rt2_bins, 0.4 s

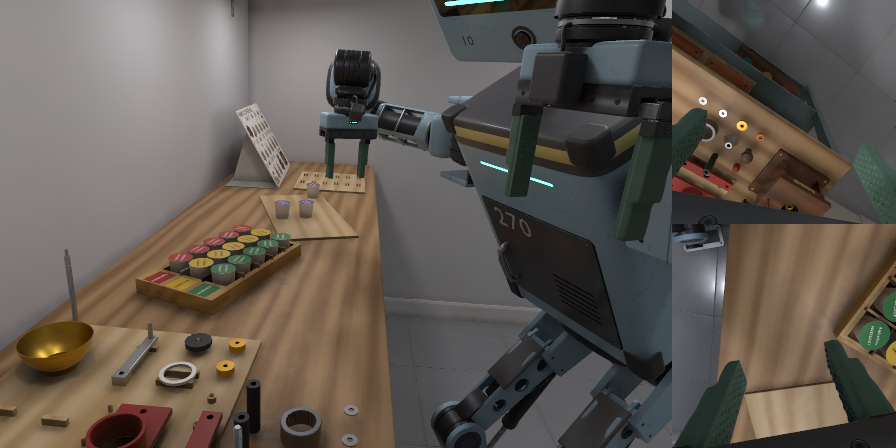R 342 -314 214, 1 -1 -100, 100 2 1, 60. L 385 311 327, 0 0 -100, 0 100 0, 110. Base. Camera 693 600 421, -33 -89 -31, -94 33 5

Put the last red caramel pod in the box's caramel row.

1 128 128 128 128 128 128 117 128 128 128 128 128 128 0 128 128 128
